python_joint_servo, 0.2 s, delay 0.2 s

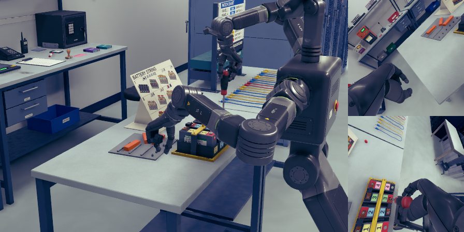R joints 142 38 -129 108 122 -97 167, 379 -228 308, 13 28 -95, -40 -86 -31, 29, tips 15 25 125, 24 68 125, 6 70 125, -11 43 56, -22 41 51. L joints 134 96 -127 128 75 -65 26, 366 372 201, 0 0 -100, -99 17 0, 6, tips 16 -32 124, 16 -62 126, 6 -43 74, -10 -40 66, -22 -39 59. Torso joints 375. Base. Camera -306 1658 792, 42 -85 -31, -90 -44 0
right.servo_j([2.472, 0.669, -2.252, 1.888, 2.134, -1.687, 2.919])
right.gripper.move(0.029)
right.move_thumb(0.015, 0.025, 0.125)
right.move_index(0.024, 0.068, 0.125)
right.move_middle(0.006, 0.070, 0.125)
right.move_ring(-0.011, 0.043, 0.056)
right.move_little(-0.022, 0.041, 0.051)
left.servo_j([2.341, 1.682, -2.214, 2.235, 1.317, -1.126, 0.457])
left.gripper.move(0.006)
left.move_thumb(0.016, -0.032, 0.124)
left.move_index(0.016, -0.062, 0.126)
left.move_middle(0.006, -0.043, 0.074)
left.move_ring(-0.010, -0.040, 0.066)
left.move_little(-0.022, -0.039, 0.059)
torso.move(0.375)
base.move(0.000, 0.000, 0.000)

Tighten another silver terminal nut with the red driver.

right.servo_j([2.441, 0.788, -2.140, 2.003, 1.870, -1.632, 2.188])
right.gripper.move(0.036)
right.move_thumb(0.015, 0.022, 0.125)
right.move_index(0.024, 0.071, 0.125)
right.move_middle(0.006, 0.075, 0.125)
right.move_ring(-0.011, 0.043, 0.055)
right.move_little(-0.021, 0.041, 0.052)
left.move_thumb(0.015, -0.032, 0.124)
left.move_little(-0.021, -0.039, 0.059)
